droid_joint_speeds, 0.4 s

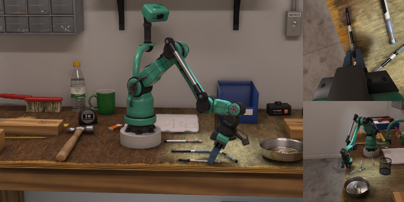R joints 34 49 141 -11 112 153, 241 -196 896, -40 6 -91, 15 99 0, 11. Camera 168 -1687 1456, -7 97 -24, 100 7 -1

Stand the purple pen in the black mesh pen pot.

[0.01, -0.24, -0.10, 0.07, -0.10, -0.05, 1.00]
